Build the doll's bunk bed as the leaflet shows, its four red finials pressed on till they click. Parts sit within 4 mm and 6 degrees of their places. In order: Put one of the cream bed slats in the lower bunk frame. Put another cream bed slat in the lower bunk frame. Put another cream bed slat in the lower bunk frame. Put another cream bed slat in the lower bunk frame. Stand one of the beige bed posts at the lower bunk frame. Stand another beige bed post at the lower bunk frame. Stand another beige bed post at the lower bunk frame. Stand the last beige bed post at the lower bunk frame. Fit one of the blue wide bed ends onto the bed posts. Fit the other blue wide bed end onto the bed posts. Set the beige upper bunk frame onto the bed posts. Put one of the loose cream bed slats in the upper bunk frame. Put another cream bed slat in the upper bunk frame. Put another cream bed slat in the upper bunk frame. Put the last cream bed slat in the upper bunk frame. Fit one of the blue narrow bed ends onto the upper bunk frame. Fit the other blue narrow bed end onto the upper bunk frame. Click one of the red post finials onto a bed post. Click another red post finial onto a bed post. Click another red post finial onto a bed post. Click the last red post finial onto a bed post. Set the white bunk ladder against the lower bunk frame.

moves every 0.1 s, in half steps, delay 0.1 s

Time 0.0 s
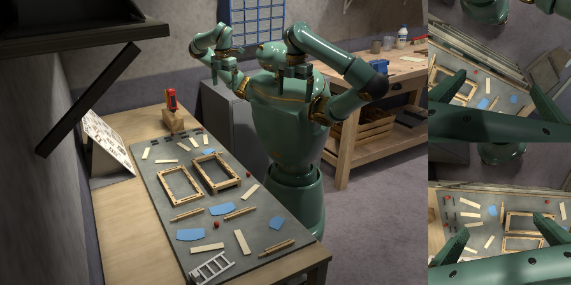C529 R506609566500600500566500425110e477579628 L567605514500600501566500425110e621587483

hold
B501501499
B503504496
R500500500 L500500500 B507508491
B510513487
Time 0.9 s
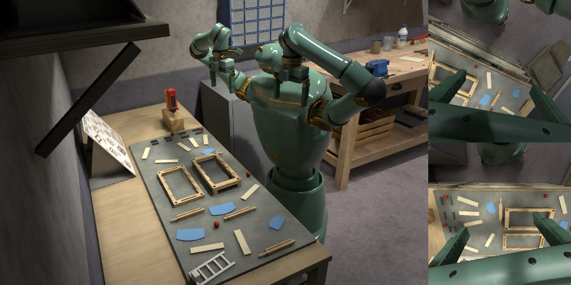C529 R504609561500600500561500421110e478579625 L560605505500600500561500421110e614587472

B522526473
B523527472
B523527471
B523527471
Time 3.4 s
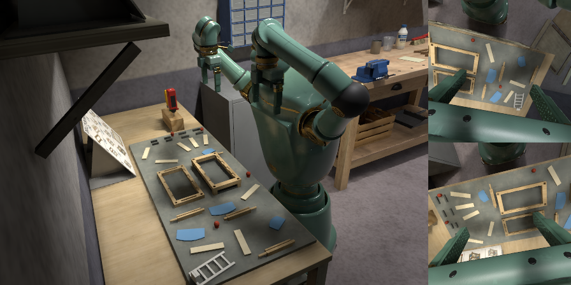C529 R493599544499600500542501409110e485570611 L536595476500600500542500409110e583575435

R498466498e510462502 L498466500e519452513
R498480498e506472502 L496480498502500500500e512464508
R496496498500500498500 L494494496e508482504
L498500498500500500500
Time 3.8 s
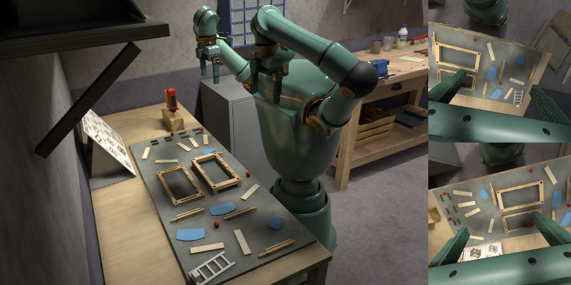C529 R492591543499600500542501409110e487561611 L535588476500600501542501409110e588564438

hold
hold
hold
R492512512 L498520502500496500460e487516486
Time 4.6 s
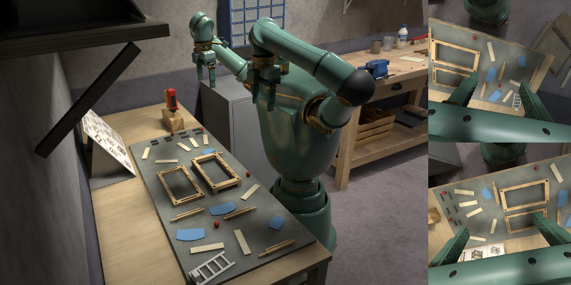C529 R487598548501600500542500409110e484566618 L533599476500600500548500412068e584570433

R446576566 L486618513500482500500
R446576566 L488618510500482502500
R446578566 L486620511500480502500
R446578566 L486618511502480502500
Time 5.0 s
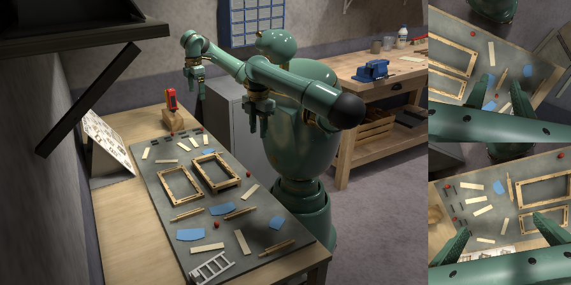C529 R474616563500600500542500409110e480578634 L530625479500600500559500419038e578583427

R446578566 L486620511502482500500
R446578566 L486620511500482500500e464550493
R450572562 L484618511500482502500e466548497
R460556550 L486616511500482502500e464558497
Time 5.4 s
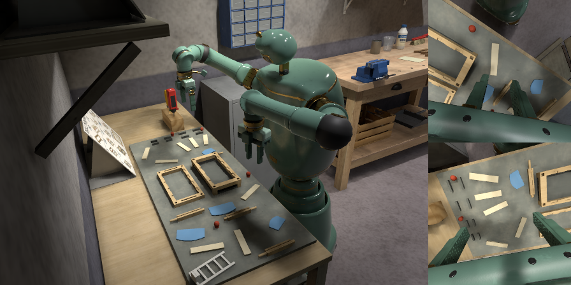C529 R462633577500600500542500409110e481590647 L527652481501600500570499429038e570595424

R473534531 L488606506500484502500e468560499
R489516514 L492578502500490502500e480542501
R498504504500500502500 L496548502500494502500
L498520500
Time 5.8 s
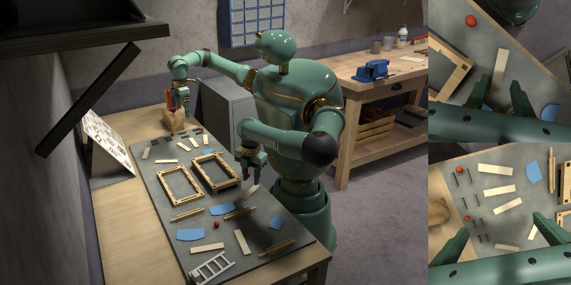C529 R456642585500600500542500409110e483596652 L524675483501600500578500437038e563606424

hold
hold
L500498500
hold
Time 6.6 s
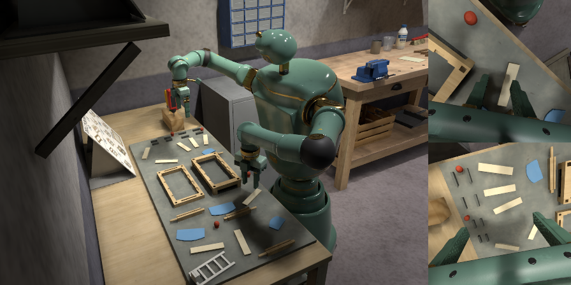C529 R456642585499600500542500409110e483596652 L524678483500600500579500438038e563608424

hold
hold
L503502486
L505502470
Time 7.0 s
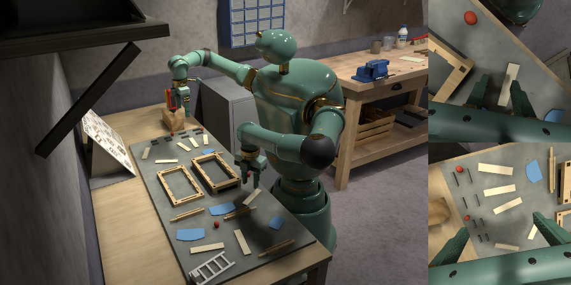C529 R456642585499600500542500409110e483596652 L524678483500600500579500438038e563608424

L505502464500498500500
L505504466
R500500502 L503514480
L500524494
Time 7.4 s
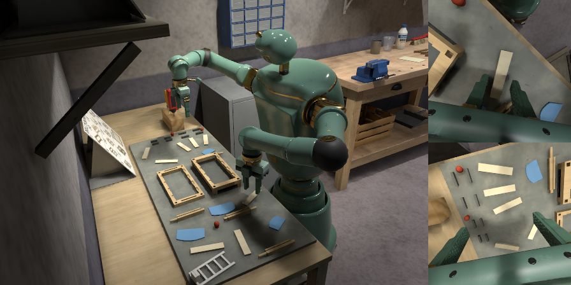C529 R456642585499600500542500409110e483596652 L525679475500600500579500439038e569608421

L500528500
L500528500
L502522500
L502512500
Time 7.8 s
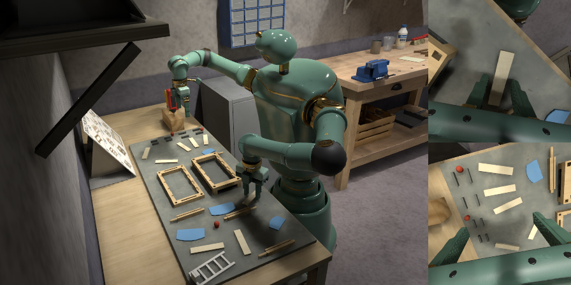C529 R456642585499600500542500409110e483596652 L525685475500600500579500439038e569611421

L502504502
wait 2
L500500500
L500500500500500500462
hold
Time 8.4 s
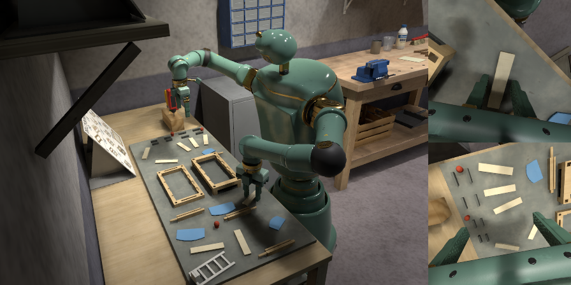C529 R456642585499600500542500409110e483596652 L525686475500600500579500439038e569612421

hold
hold
L502496500
L500486500
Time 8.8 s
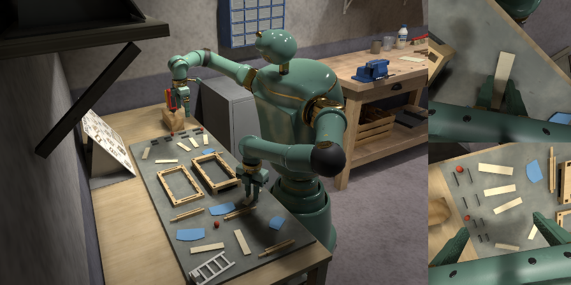C529 R456642585499600500542500409110e483596652 L525686475500600500579500439021e569612421

L496472504500502500500
L481456519500512500500
L461444533500522500500
L436454552500534498500
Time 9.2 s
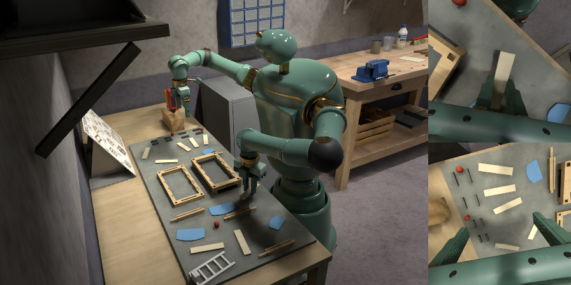C529 R456642585499600500542500409110e483596652 L522679478500600500575500434021e567609422

L419470569500544500500
L413486573500544500500
L418500567500540502500
L444510548500528502500
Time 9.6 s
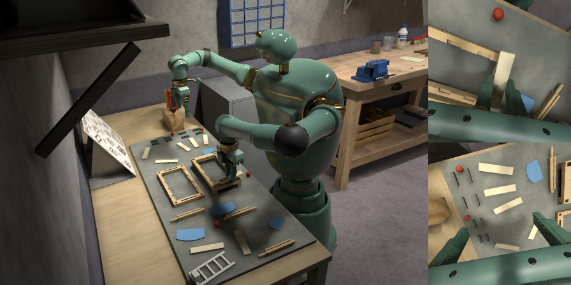C529 R456642585499600500542500409110e483596652 L504674492501600500551499414021e547603434

L471512527500516502500
L488508510
hold
hold
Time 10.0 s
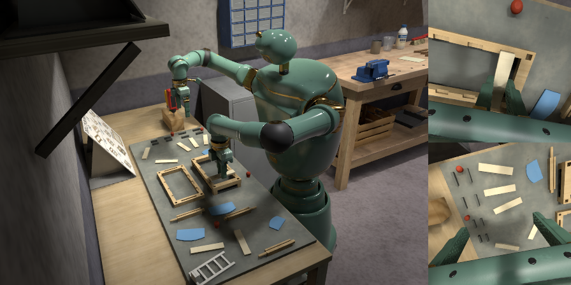C529 R456642585499600500542500409110e483596652 L498676497500600499542499409021e538604441

hold
L502502500496500494500
L502506498492500488500
L502506500494500490500
L502506500
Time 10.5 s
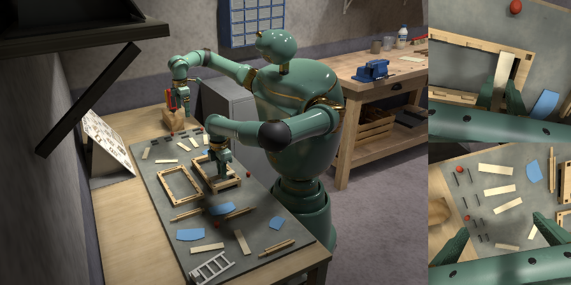C529 R456642585499600500542500409110e483596652 L498676497505600496542495409021e536604443

L500504500
L496502500502500502500
L496502500506500508500
L500502500509500514500
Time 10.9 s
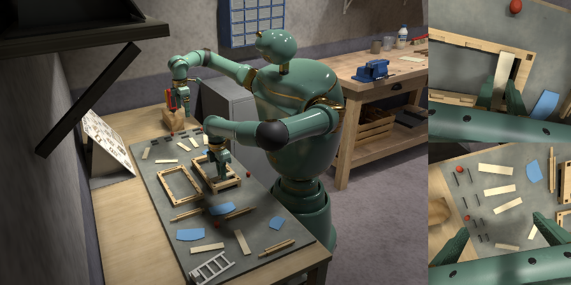C529 R456642585499600500542500409110e483596652 L497678497506600496541494409021e536604444

L502504500506500510500
L502506500
hold
L502500500
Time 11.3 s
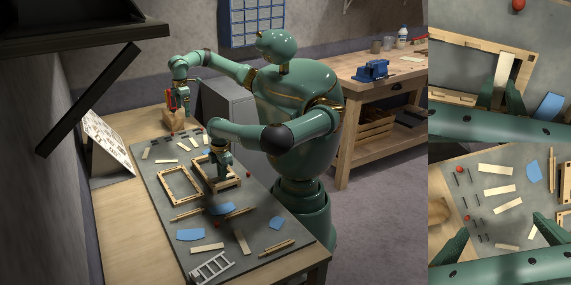C529 R456642585499600500542500409110e483596652 L497679497500600500542500409021e538606440

hold
hold
R502498500500500500460 L502500500500500500514
R502498500500500500460 L502500500500500500506
R502500500500500500460
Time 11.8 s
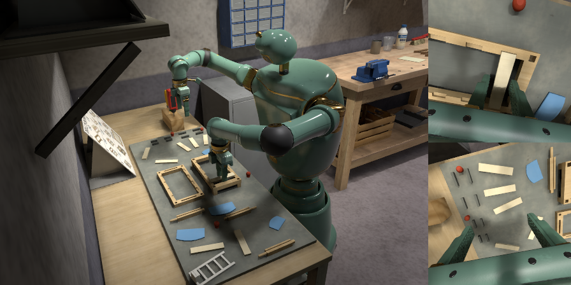C529 R456642585499600500542500409077e483596652 L497679497500600500542500409033e538606440

R502500500500500500468
R500498500
hold
R500506498500508500500 L500492500
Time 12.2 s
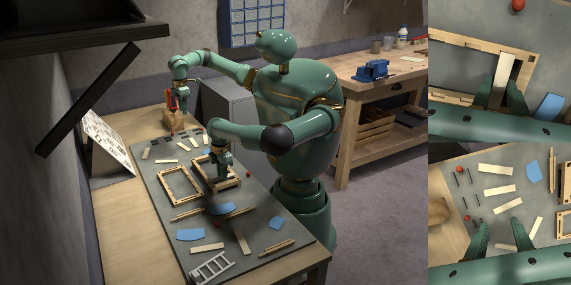C529 R456642585499600500542500409038e483596652 L498679497500600500542500409027e538606440

R500518496500520500500 L500482498
R498534494500538500500 L505468486
R496550490500560500500 L515454463
R495560486500574500500 L526446437
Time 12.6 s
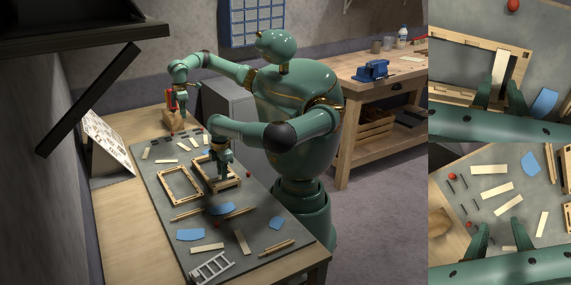C529 R455648584500600500521500402038e482598652 L498674495500600500542500409027e540604439

R495566484500580502500 L535444417
R495568484500580502500 L540444404
R495566486500580500500 L542446400
R495564486498576500500 L542446402
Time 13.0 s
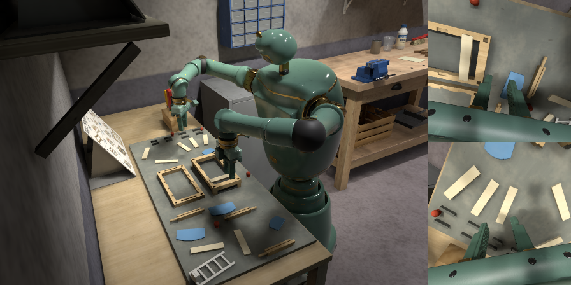C529 R454663580500600501461501408038e478605649 L506661476499600501542501409027e557597429

R496566488498572502500 L542446402498500498500
R496554492500556502500 L540446402
R498536494500530500500 L540446402
R500520498500514500500 L537452417
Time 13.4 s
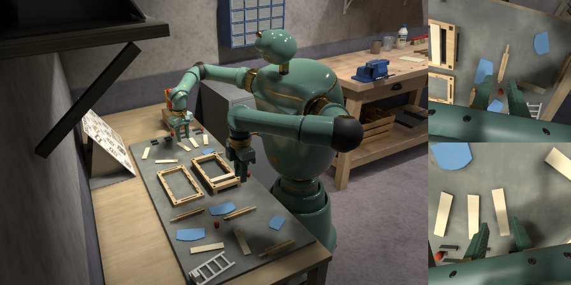C529 R452676578500600501423501436038e476612646 L515650455499600501541501409027e577594422

R502508500 L528466439
L515480465
L505492486
L502498496
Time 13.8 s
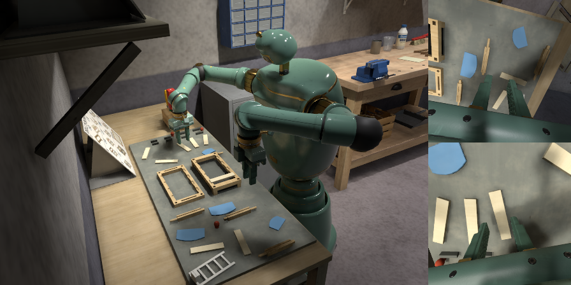C529 R453678577500600501421501439038e475613646 L519643443499600501541501409027e588594421

hold
hold
R500512498498500500500
R498524496
R498528498
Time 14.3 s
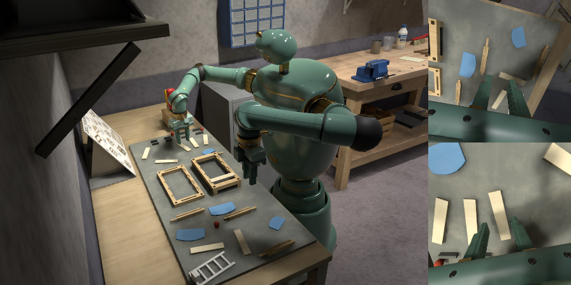C529 R452679577500600500421500439038e475614646 L520643443500600501541501409027e588594421

R500526500
R500520500
R500510500
R502504500
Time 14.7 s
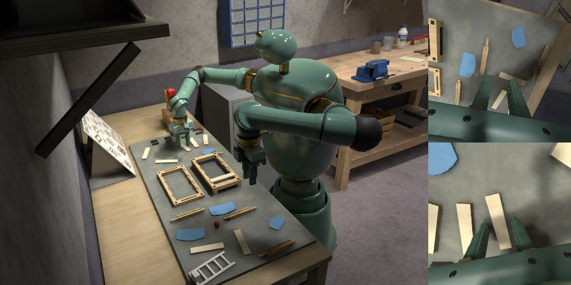C529 R452685577501600500421500439038e475616645 L520643443500600500542500409027e588594421

hold
hold
R500498500500498500462
hold
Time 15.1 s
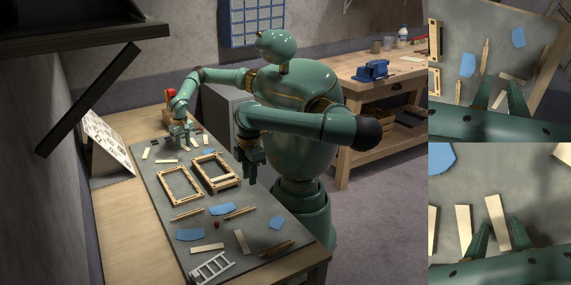C529 R452685576500600500421500439038e475617645 L520643443500600500542500409027e588594421

hold
hold
hold
R502490500e500488500
R504476498500498502500
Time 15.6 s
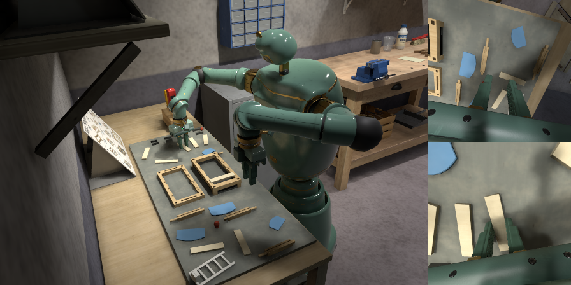C529 R452685576501600500422500438021e475616645 L520643443500600500542500409027e588594421

R511460484500486502500
R525452465500468500500
R542456440500448498500
R553462422500432500500
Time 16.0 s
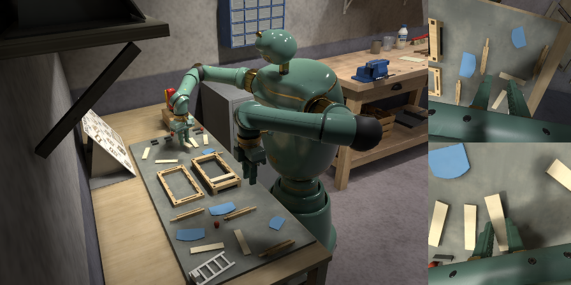C529 R455678573500600500430499429021e474612643 L520643443500600500542500409027e588594421

R561474412500424500500
R563486408500422500500
R563494408498422500500
R565498406498422498500
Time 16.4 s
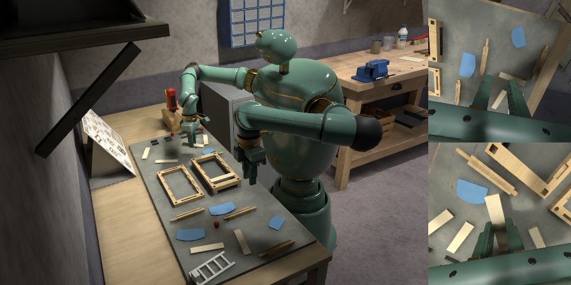C529 R467672554499600500478500402021e468607626 L520643443500600500542500409027e588594421

R561502412500430498500
R555506422500436500500
R536510449498456500500
R519510473498478500500
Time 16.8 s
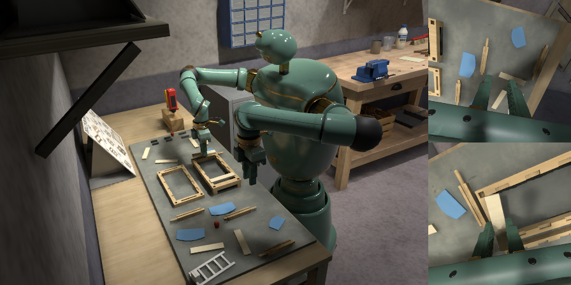C529 R481673535500600501533501405021e465605605 L520643443500600500542500409027e588594421

R506506492498492500500
hold
hold
hold
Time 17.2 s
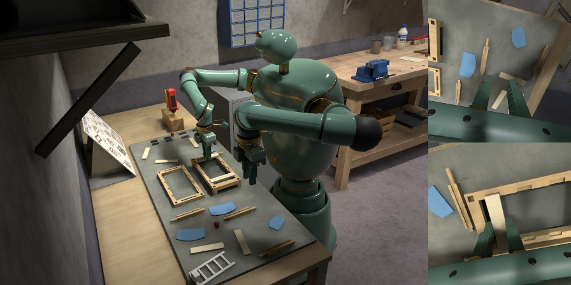C529 R483674531500600499543500410021e465606601 L520643443500600500542500409027e588594421

R502504502496502492500
R502510502491504486500
R500510502494502490500
R500506500498500496500
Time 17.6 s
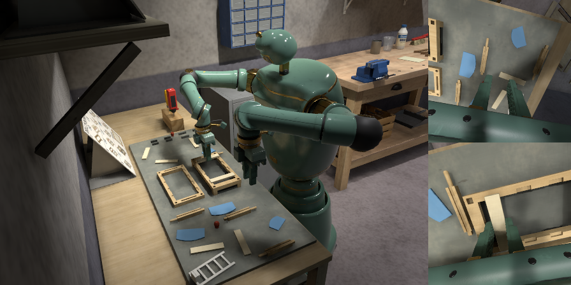C529 R483676532506600496541494409021e465608604 L520643443500600501542500409027e588594421

R500502500
R498502500
R496502502504500508500
R500504502509500514500
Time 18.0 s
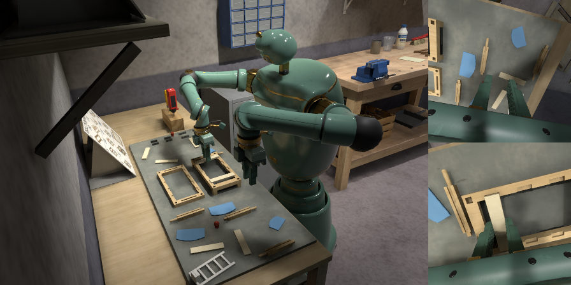C529 R483677532506600496541494409021e464610605 L520643443500600500542500409027e588594421

R502504500506500510500
R502506500
hold
R502502500
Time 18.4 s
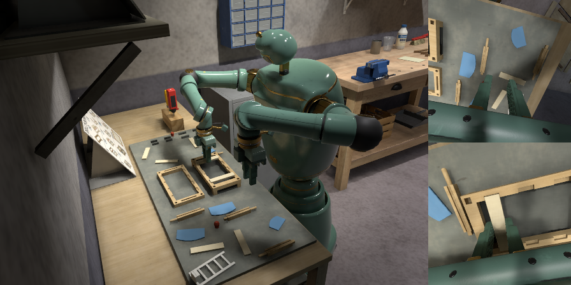C529 R483677532500600500541499409021e465608601 L520643443500600500542500409027e588594421

hold
hold
R500500500
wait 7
R500500500500500500515
R500500500500500500506
R500496502
